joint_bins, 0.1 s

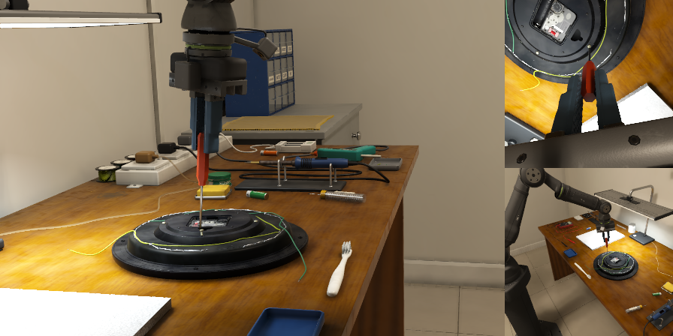R joints -34 41 76 0 57 -71, 531 349 177, 9 6 -99, -96 -26 -10, 15. Camera -368 753 326, 87 -46 -19, -48 -88 -5

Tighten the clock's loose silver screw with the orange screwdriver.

128 128 129 128 126 114 15
